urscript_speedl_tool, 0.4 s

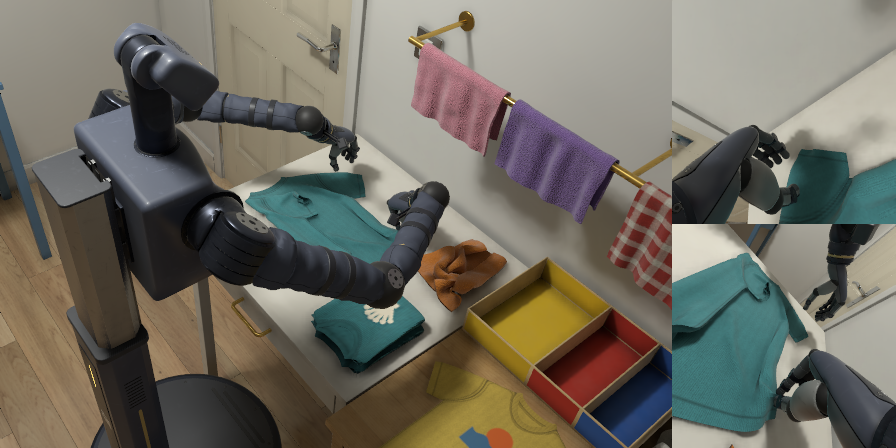R 235 1254 1312, 12 99 10, -56 -2 83, 0, tips 14 38 125, 17 53 126, 7 45 63, -10 43 56, -22 42 51. L 89 1221 1525, 7 100 5, -72 8 -69, 37, tips 15 -21 124, 21 -73 125, 4 -73 125, -13 -74 122, -28 -76 109. Base. Camera 2095, 4 69 72, 100 -6 0

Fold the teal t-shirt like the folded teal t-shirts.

speedl(in_tool([-0.027, 0.003, 0.030, 0.01, 0.16, 0.03]), a=5) # right
rq_move(255) # right
set_thumb([0.000, 0.000, 0.000]) # right
set_index([0.000, 0.000, 0.000]) # right
set_middle([0.000, 0.000, 0.000]) # right
set_ring([0.000, 0.000, 0.000]) # right
set_little([0.000, 0.000, 0.000]) # right
speedl(in_tool([0.010, -0.060, 0.041, -0.14, -0.01, 0.00]), a=5) # left
rq_move(156) # left
set_thumb([0.000, 0.000, 0.000]) # left
set_index([0.000, 0.000, 0.000]) # left
set_middle([0.000, 0.000, 0.000]) # left
set_ring([0.000, 0.000, 0.000]) # left
set_little([0.000, 0.000, 0.000]) # left
set_base([0.000, 0.000, 0.000])
